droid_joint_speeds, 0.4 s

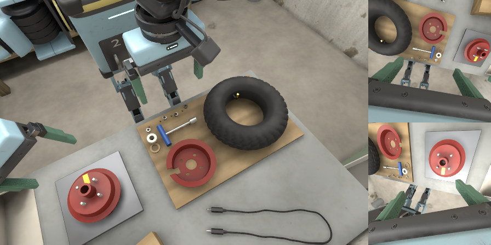R joints 107 72 -61 112 114 -100 30, 414 -328 220, -5 35 -94, 25 -90 -35, 110. L joints 144 4 -89 82 119 -97 80, 429 -48 308, 0 0 -100, 0 -100 0, 110. Torso joints 420. Base. Camera 675 -144 620, -44 21 -87, 48 87 -3

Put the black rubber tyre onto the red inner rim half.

[0.52, -0.50, -0.58, -0.05, -0.22, -0.03, 0.04, 0.00, 0.00, 0.00, 0.00, 0.00, 0.00, 0.00, 0.00, 0.00, -0.001, 0.000, 0.000, 0.000]
